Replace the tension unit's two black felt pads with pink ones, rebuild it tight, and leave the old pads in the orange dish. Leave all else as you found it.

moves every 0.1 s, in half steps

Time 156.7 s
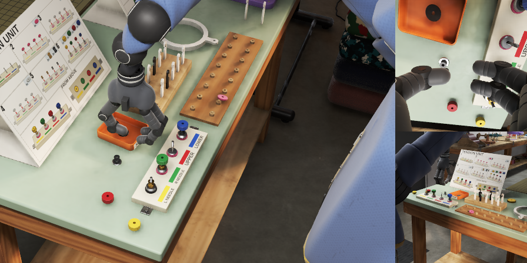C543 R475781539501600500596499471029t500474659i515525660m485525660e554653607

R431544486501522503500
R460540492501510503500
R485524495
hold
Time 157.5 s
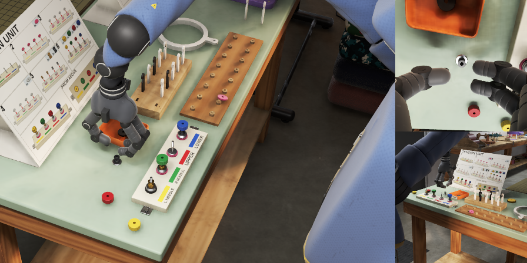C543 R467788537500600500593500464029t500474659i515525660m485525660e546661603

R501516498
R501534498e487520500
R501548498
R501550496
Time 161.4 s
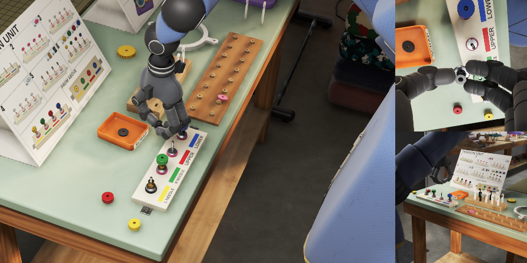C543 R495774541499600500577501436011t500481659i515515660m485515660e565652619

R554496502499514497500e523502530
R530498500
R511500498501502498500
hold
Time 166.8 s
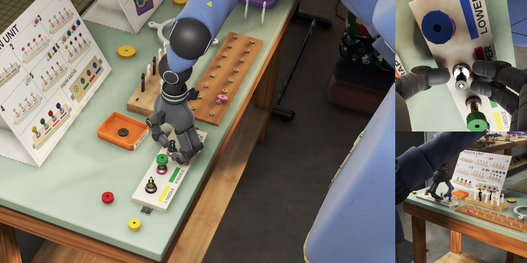C543 R501796543500600500572500431029t500474659i515524661m485525661e558665624

R501474498e511482498
R501454496
R501440496
R497438490
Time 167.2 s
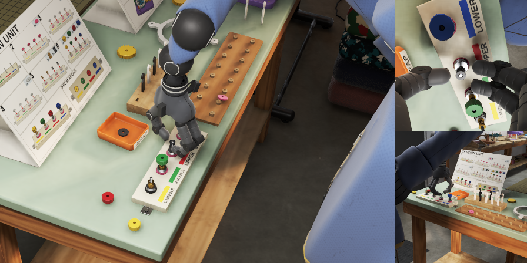C543 R501788543500600500572500431029t500474659i515524661m485525661e562660624

R490446475
R481458453e486478463
R473476427e465486443
R465488407e447498428
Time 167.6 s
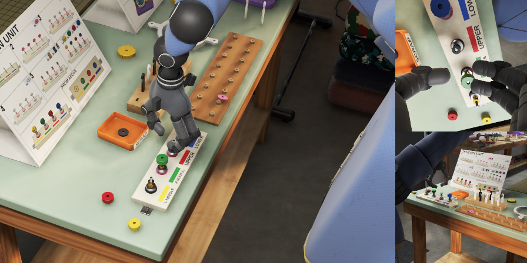C543 R498779534500600500572500431029t500474659i515524661m485525661e559654616

R462500399e440508424
R463508406e445514429
R474524425e451522446
R484540450e459532466
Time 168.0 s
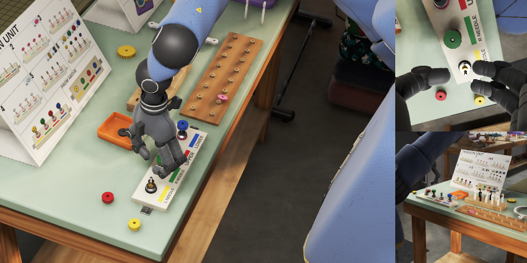C543 R490781515501600501572500431029t500474659i515524661m485525661e548656600

R494558476e466540488
R498568493e471546503
R502558501e478540507
R503544499e483530505
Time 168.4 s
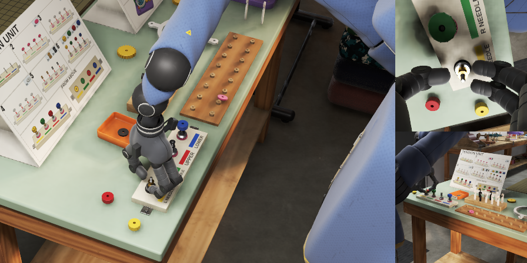C543 R489794512501600500572500431029t500474659i515524661m485525661e541664598

R501520496
hold
hold
hold
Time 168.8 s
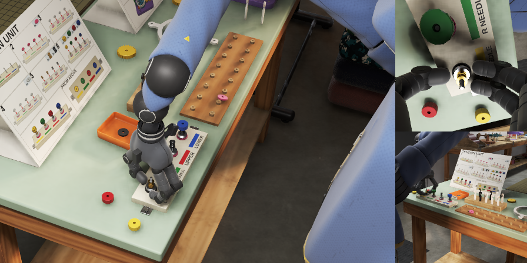C543 R489797512500600500572500431029t500474659i515524661m485525661e540666598

R502502501
R502506501
R501506498
R501504498
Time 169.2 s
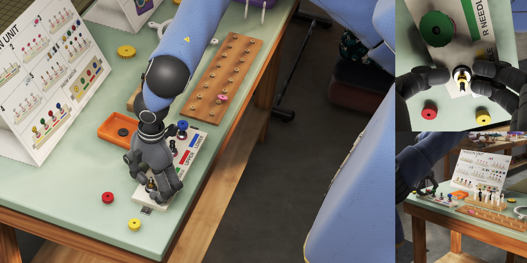C543 R490798512500600500572500431029t500474659i515524660m485525660e540667598

R501504498
Ri500501500
hold
Rt500501500
R501502498
R501496498
R501490498
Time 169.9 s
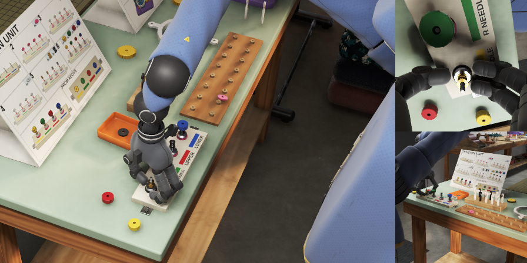C543 R489797513500600500572500431028t500474658i515525660m485525660e540667599

R501486498
R501486496
R501490496
hold
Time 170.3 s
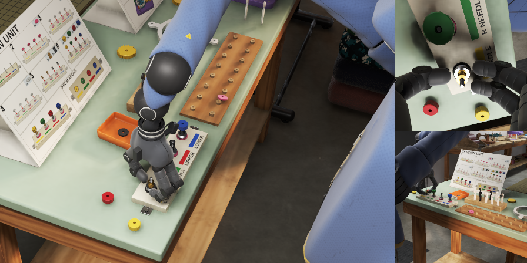C543 R489795512500600500572500431028t500474658i515525660m485525660e541665598

hold
hold
Rt500508500i500492500m500491500
Rt500501500i500499500m500499499
Rt500502499i500498499m500498499
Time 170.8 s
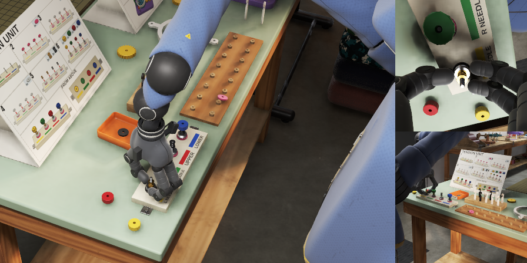C543 R489795512500600500572500431021t500478658i515521660m485521660e541665598

Rt500502500i500495500m500495500
Ri500495500m500495500
Rt500503500m500495500
Rt500504500i500495500m500495500
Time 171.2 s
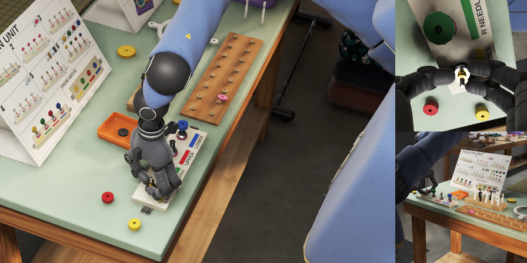C543 R489795512500600500572500431014t500481658i515517660m485517660e541665598

hold
Rt500503500
Rt500500499i500499499m500499499
Rt500502498i500498498m500497498
Rt500504497i500496497m500496497
Ri500497498
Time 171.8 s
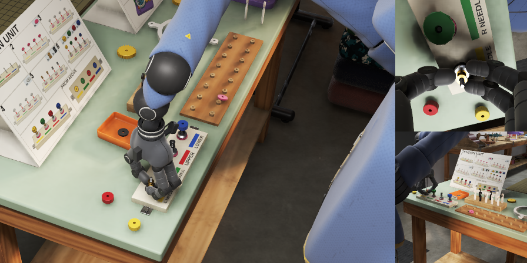C543 R489795512500600500572500431012t500481658i515516660m485515660e541665598

Rt500505498i500496498m500495498
hold
hold
R501488498
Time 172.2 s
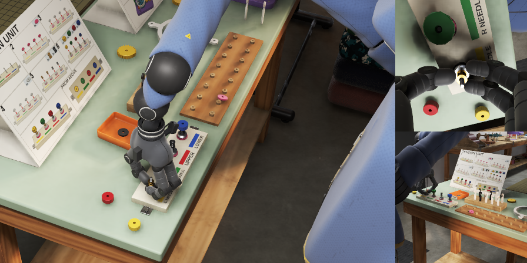C543 R489795512500600500572500431012t500481659i515515660m485515660e541665598

R501478498
R501474498
R501474498
R501474498
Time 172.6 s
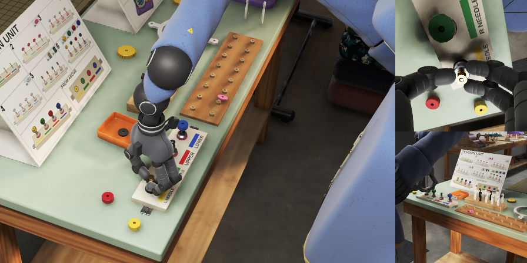C543 R490792512500600500572500431012t500481659i515515660m485515660e543663599

R501472498
R501474498
R501474498
R501474498
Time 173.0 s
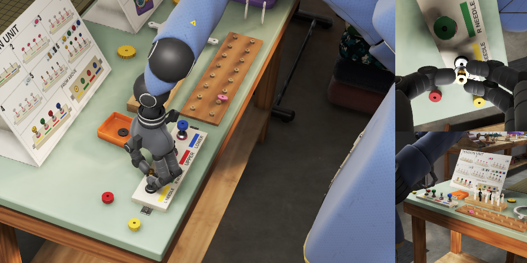C543 R490786512500600500572500431012t500481659i515515660m485515660e544660599

R501474498e511484500
R501474498e511484498
R501472498e509486499
R495472502500498500500e510488501
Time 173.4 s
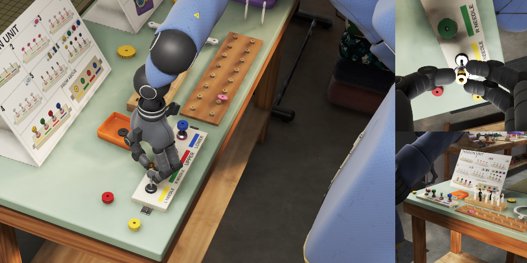C543 R490780513500600500572500431012t500481659i515515660m485515660e547656598

R488472509500494500500
R477476524500490500500
R463480538500486500500
R451488555500480500500
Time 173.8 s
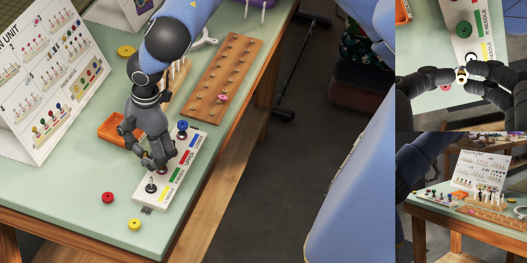C543 R485775518500600500577500436012t500481659i515515660m485515660e550654600

R440496568500478500500e506498508
R435512570502478501500e498506506
R439530565502476501500e490516505
R455550550502478501500e481530506
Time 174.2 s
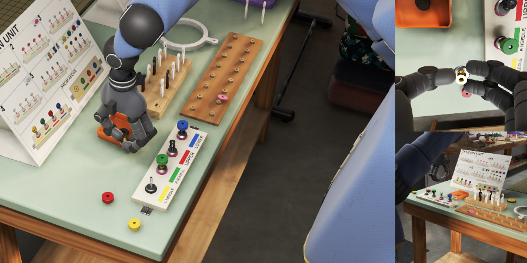C543 R473777530500600500585499448012t500481659i515515660m485515660e550655601

R468564535501480503500e476536506
R483570517501482503500e477538505
R492566506501484503500e478538503
R500562500e478538503
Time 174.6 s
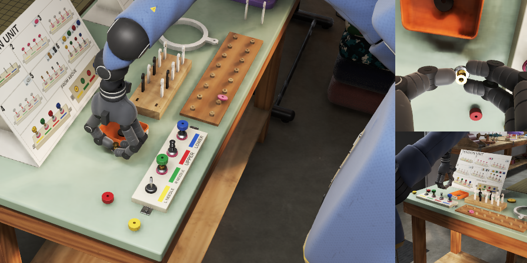C543 R467791538500600500592499461012t500481659i515515660m485515660e545662602

R501554498
R501542496500500500500
R501528496
R501512496
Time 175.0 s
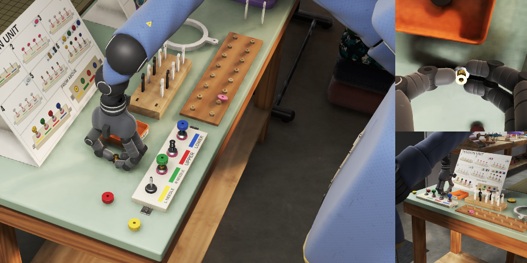C543 R467801538500600500593500464012t500481659i515515660m485515660e542668603

hold
R501502498
hold
R501498498
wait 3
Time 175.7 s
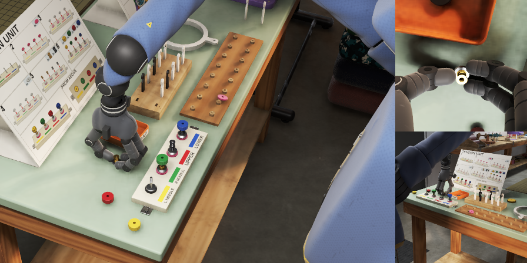C543 R467802538500600500593500464012t500481659i515516660m485515660e542668603

Ri500497499m500496498
R501500498t500502499i500499499m500498499
Rt500499500i500501500m500501500
R501502498t500498500i500502500m500502500
Rt500496500i500504500m500504500
Rt500495500i500505500m500505500
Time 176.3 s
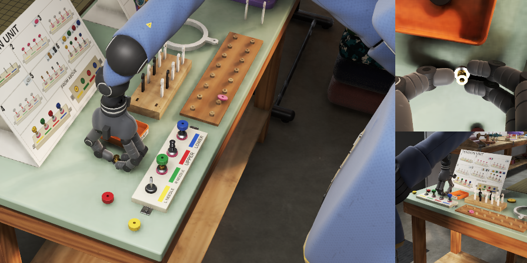C543 R467802538500600500593500464014t500480658i515517660m485516660e542668603

Rt500491501i500509500m500511500
Rt500492501i500509500m500511500
Rt500493501i500508501m500509501
Rm500505501
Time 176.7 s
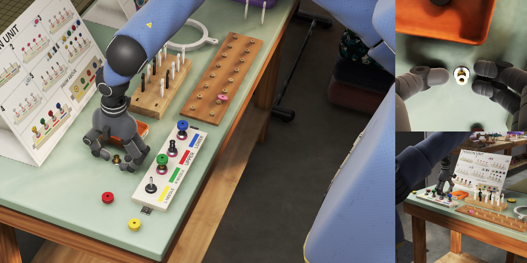C543 R467802538500600500593500464033t500472658i515526660m485527660e542668603

hold
Rt500500501
R501500496t500504500i500501500m500501500
Rt500506499i500498500m500498500
R501498496t500508498i500496499m500496499
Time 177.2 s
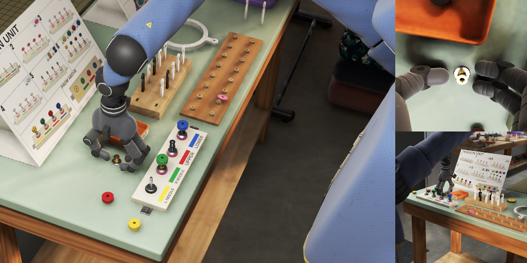C543 R467802538500600500593500463033t500472658i515527660m485528660e542668603

R501486498
R501468498t500503499
R501452498i500498500m500498500
R501442496t500495502i500501501m500500501
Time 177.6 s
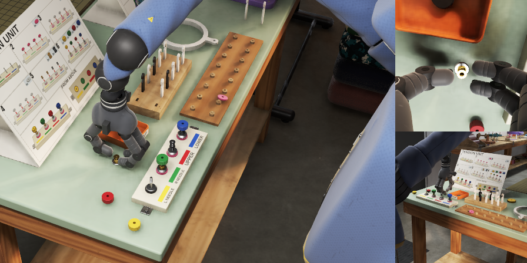C543 R467798538500600500593500463023t500479657i515524659m485524659e544665603

R504438495500504500500t500495502m500501501
R508438490500512500500e517470495
R519442477500518500500e515470493
R533446461500520500500
